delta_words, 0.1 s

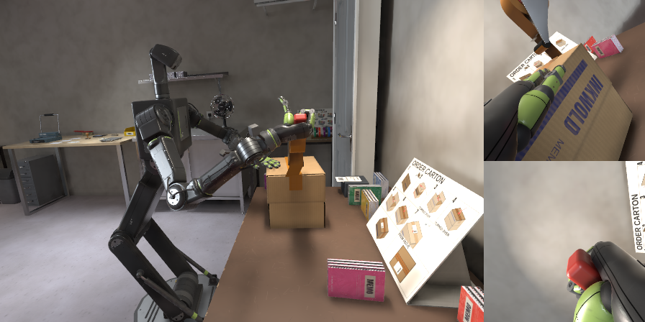R 195 44 856, 48 -77 42, 86 32 -40, 61, tips 15 -36 106, 20 40 65, 5 39 65, -9 35 62, -21 42 66. L 61 369 1191, 29 89 -35, -55 46 70, 30, tips 55 -104 75, 27 -144 96, 5 -154 102, -17 -145 97, -40 -124 84. Base. Camera 528, -2 23 97, 100 7 0

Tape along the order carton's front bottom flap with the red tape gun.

R right 1 up 17 near 1 tipaway 0 open 2t500500500i500502495m500502494r500502493l502501499 L left 1 down 15 away 3 tipaway 3 tipleft 3 close 15t500500500i498509509m501513512r501505505l500500500 B500500500
